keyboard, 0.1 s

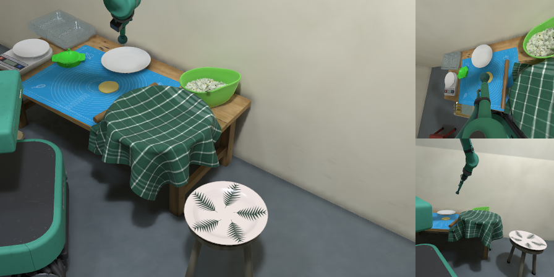R -239 873 1523, -12 78 62, 85 40 -34, 40. Camera 1457, 3 65 76, 100 -5 0

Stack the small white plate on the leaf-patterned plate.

> a3 f11 w24 i1 q1 l1
